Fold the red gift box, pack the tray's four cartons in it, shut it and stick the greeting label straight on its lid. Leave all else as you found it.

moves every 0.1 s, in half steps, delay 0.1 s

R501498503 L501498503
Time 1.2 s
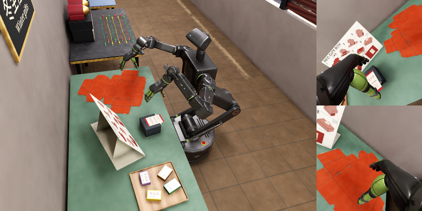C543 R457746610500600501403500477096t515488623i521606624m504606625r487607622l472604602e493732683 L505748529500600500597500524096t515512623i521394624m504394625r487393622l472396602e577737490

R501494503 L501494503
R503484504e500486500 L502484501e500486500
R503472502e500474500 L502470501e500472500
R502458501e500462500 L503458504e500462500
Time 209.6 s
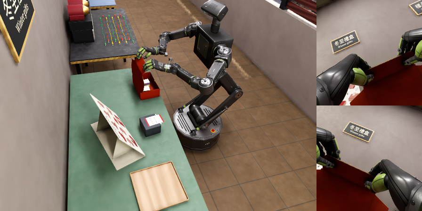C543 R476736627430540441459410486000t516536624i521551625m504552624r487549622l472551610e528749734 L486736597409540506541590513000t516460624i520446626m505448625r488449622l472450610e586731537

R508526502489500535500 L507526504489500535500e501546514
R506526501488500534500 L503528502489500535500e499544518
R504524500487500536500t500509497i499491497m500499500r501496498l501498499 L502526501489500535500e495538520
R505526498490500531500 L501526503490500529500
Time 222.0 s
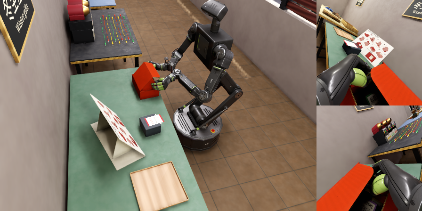C543 R483769641419524447443486581024t515529624i521568626m504567625r488566622l472568609e556781716 L501770590403523492495513599000t515463624i521448626m504450625r488452621l473451609e596776566

Ri501495499
Lt498490497i499511496m501501500
Ri500495499
Ri500495499
Ri499494499
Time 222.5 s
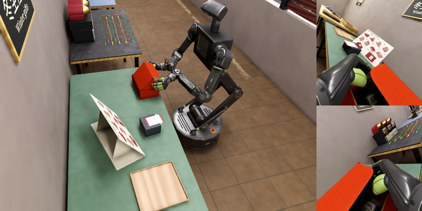C543 R482769641419524447443486581023t515528624i521567626m504566625r488566622l472568609e556781716 L501770590403523492495513599000t515463624i521448626m504449625r488452621l473451609e596776566

R507498504
R536504525
R567506552501500498500
R568494566507494492500i500496499e532496578
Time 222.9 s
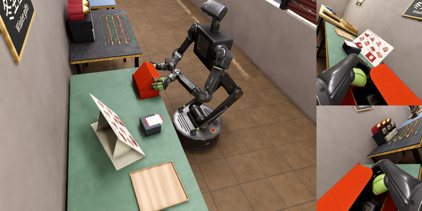C543 R487770645419525447443486581021t515528624i521563625m504566625r488566622l472568609e561783722 L501770590403524492495513599000t515463624i521448626m504449625r488452621l473451609e596776566

R547474568512488486500i500501500e507480582
R516458557518484480500i500504500e483468571
R493446544522482478500t500494500i500510500m500506500r500506500l500506500e463460553
R484438537523480479500t500484500i500519500m500515500r500515500l500515500e452452544
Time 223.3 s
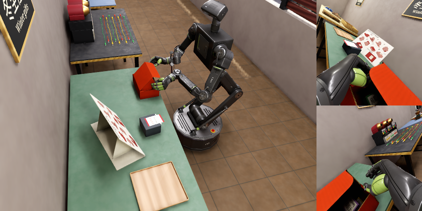C543 R496766657426536444436485575021t515528624i521563625m504566625r488566622l472568609e561779734 L501770590403524492495513599000t515463624i521448626m504449626r488452621l473451609e596776566

R484440532525478480500m500514500r500514500l500514500e448448539
R485444523525478480500i500509500r500510500l500509500e447448530
R485450510524478482500e444450514
R488458489524476482500
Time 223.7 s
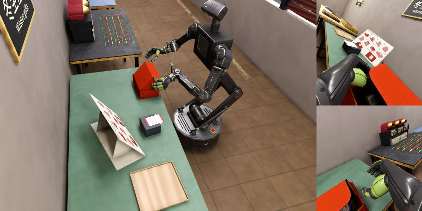C543 R493755663441557442423483561053t515514624i521581625m504581625r488581622l472583609e550768742 L501770591403524492495513599000t515463624i521448626m504449625r488452621l473451609e596775566

R488466468524474482500 L500502500
R486472455523474483500
R486476451523474483500
R489476450522474485500
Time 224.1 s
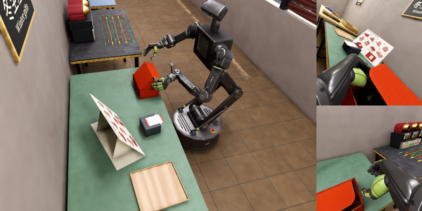C543 R491748658460573445411483543054t515512624i521581625m504581625r488582622l472584609e538760737 L501770591403524492495513599000t515463624i521448626m504449625r488452621l473451609e596776566

R488474452522472485500
R488476452521472487500
R488476452520470486500 Lt500490497m499500500
R488476452518470485500e465456457
